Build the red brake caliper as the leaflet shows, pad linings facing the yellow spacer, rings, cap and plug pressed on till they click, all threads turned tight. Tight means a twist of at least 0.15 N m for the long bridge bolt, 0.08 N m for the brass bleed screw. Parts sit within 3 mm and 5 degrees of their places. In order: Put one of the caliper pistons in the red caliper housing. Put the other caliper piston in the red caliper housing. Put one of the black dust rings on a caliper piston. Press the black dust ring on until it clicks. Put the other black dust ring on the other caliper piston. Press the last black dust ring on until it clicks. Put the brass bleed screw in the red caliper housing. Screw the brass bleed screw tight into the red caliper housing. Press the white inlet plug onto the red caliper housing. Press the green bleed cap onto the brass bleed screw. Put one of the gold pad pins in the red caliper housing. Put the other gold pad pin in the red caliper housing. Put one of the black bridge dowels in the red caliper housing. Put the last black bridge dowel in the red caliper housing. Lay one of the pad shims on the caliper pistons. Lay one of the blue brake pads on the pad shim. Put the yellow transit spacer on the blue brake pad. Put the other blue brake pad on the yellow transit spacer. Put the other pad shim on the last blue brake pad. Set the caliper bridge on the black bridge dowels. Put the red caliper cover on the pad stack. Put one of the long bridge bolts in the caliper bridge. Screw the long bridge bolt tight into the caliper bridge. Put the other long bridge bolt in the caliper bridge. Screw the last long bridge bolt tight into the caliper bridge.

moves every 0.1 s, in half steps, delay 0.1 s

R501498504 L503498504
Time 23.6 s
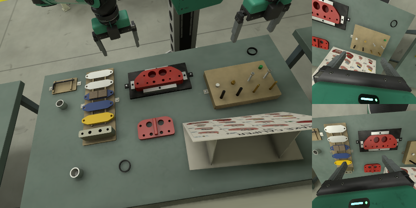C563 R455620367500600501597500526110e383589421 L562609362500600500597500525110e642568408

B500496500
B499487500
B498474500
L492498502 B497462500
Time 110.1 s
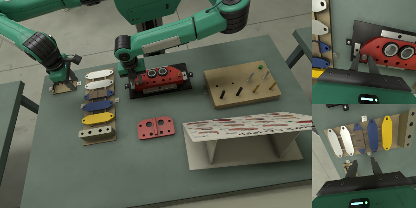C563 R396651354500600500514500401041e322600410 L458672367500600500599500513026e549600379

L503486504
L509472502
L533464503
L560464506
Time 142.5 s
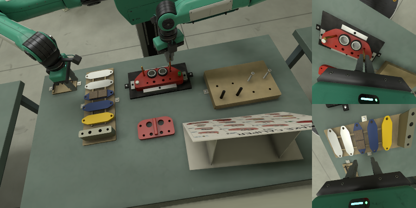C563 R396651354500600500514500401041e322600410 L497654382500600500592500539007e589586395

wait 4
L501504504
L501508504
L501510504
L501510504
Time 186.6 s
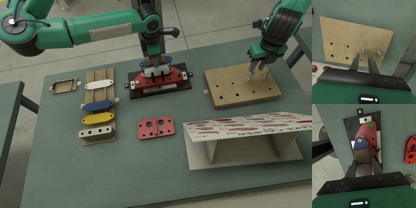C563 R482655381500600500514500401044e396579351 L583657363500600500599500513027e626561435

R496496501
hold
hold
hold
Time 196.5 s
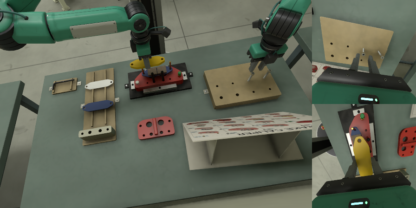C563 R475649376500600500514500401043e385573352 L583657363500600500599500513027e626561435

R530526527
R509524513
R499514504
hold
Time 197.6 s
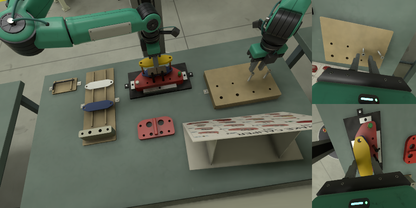C563 R481654381500600500514500401043e396578351 L583657363500600500599500513027e626561435

hold
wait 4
R498502500500502500500
R498508498
R498510500
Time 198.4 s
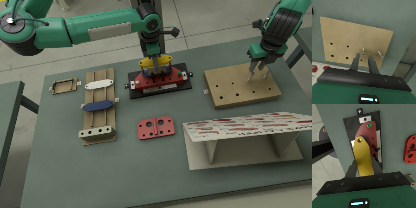C563 R481655380500600500514500401043e396578351 L583657363500600500599500513027e626561435

R498512500
R498512502
R498514502
R498522500
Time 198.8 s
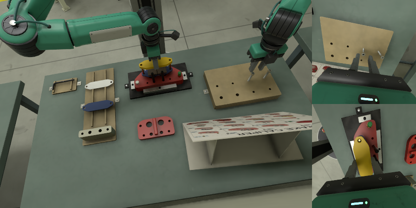C563 R481658380500600500513500401043e396580351 L583657363500600500599500513027e626561435

R498534500
R496538503
R498534502
R498524500
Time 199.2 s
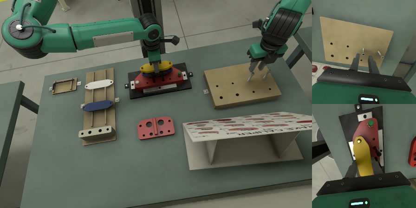C563 R481664380500600500513500401043e396584352 L583657363500600500599500513027e626561435

R498514500
hold
hold
R496500503500500500511
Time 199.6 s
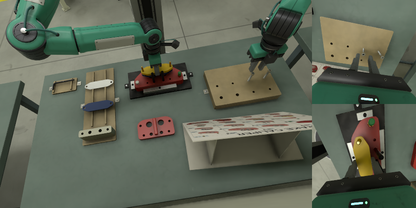C563 R481668380500600500513500401043e396586353 L583657363500600500599500513027e626561435

hold
hold
hold
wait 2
R498484500
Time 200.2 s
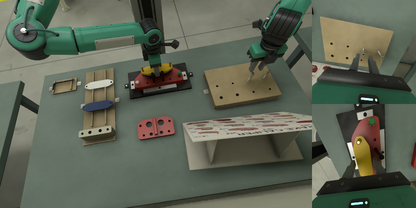C563 R481668380500600500513500401054e396586353 L583657363500600500599500513027e626561435

R498466500
R498440502
R498426502e493454487
R489430496
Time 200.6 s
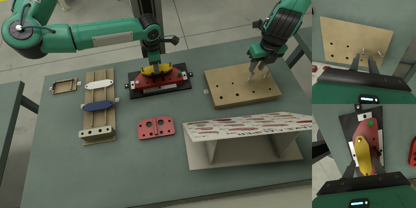C563 R481661380500600500513500401054e396583352 L583657363500600500599500513027e626561435

R475448489
R446470474
R419488461
R403502454
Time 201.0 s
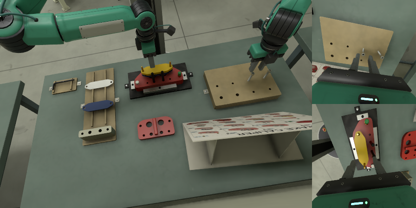C563 R476650377500600500513500401054e388574352 L583657363500600500599500513027e626561435

R400510451
R400518451e405482546
R402522450e414482548
R404524450e424484548
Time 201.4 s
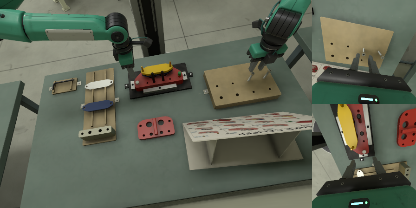C563 R455652367501600500513500401054e366570360 L583657363500600500599500513027e626561435

R405528452
R405532452
R405534454
R407540454
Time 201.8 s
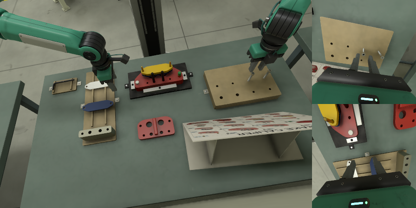C563 R434658356501600500513500401054e349568372 L583657363500600500599500513027e626561435

R411544455
R425546462e482500520
R441544471
R466536482
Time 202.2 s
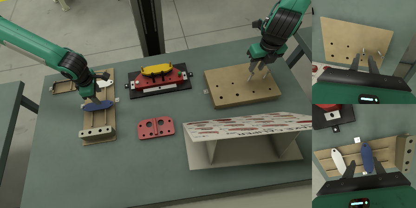C563 R414669345501600500513500401054e341568380 L583657363500600500599500513027e626561435

R482526493
R494512499
hold
hold
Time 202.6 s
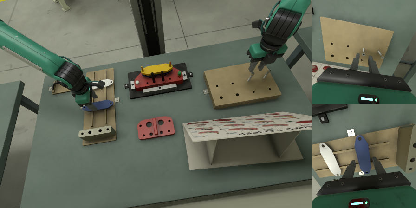C563 R410674343501600500513500401054e341569381 L583657363500600500599500513027e626561435

hold
hold
R502498502
R505498503
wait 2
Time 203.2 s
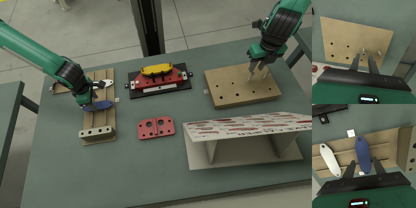C563 R411674343501600500513500401054e341569380 L583657363500600500599500513027e626561435

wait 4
R498506502
R498514502500498502500
R500522502
R500528502
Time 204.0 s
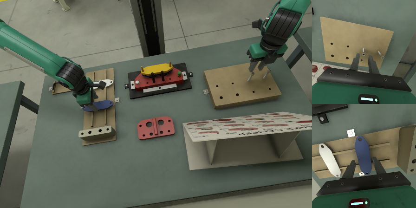C563 R411676343500600500514500401054e342570380 L583657363500600500599500513027e626561435

R498524502
R498516502
hold
hold
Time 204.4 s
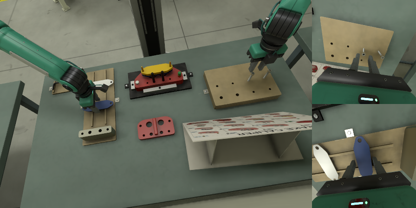C563 R411681343500600500514500401054e343572379 L583657363500600500599500513027e626561435

R500498500500500500476
hold
R500498502
hold
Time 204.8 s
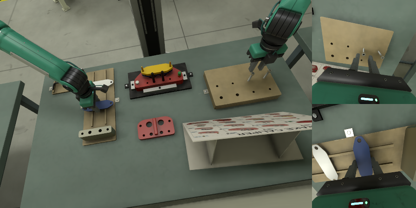C563 R411681343500600501514501401044e343573378 L583657363500600500599500513027e626561435

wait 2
R500484502
R503464504
R518438511
R535420521
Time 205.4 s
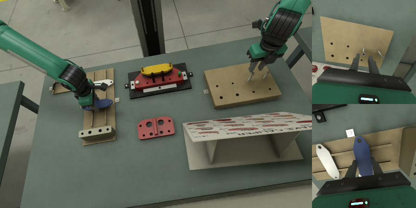C563 R412675344500600500514500401044e342570380 L582657363500600500599500513027e626561435

R555420532e506478489
R573428540e523484473
R585442546500500500500e535492462
R589452547e544500456
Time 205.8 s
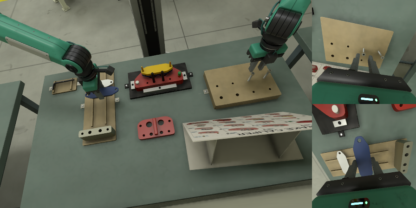C563 R424661351500600500514500401044e343567378 L583657363500600500599500513027e626561435

R592458549e557504450
R594464550e565506446
R596470552e574508444
R597474554e585510444
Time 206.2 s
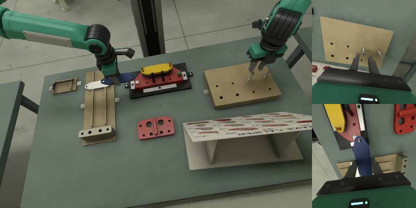C563 R444653361499600500514500401044e355567367 L583657363500600500599500513027e626561435

R597478554
R596484552
R597492554500502498500
R594502552
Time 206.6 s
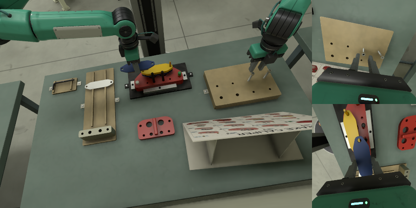C563 R468649373499600500513500401044e380572354 L583657363500600500599500513027e626561435

R579514545e597526476
R558522533
R531526520
R508522509
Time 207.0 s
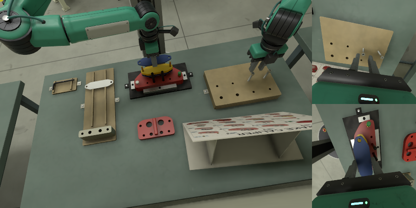C563 R481654381500600500513500401044e396578350 L583657363500600500599500513027e626561435

R498512500
hold
hold
hold
hold
